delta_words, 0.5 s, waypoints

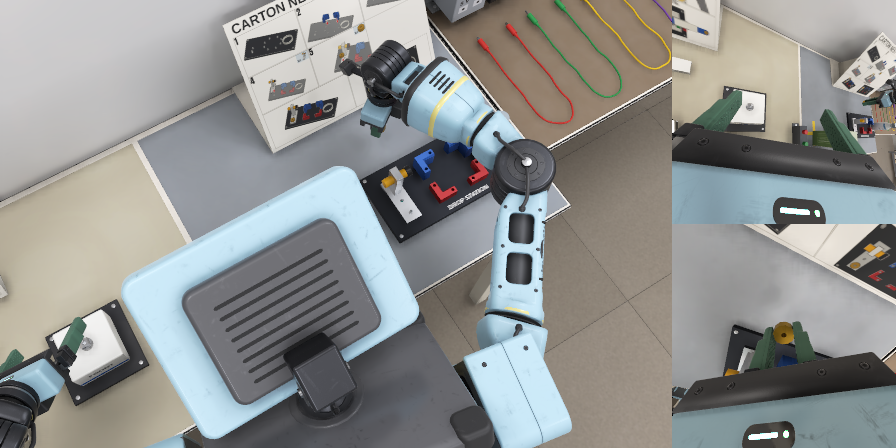R 89 1249 729, 0 100 1, 40 -1 92, 25. L -436 1043 233, -3 64 77, 87 -36 33, 110. Base. Camera 1331, 0 93 38, 100 0 0

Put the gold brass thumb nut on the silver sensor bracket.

R right 64 up 49 near 95 tipnear 1 cw 1 close 25 L right 0 B500500500
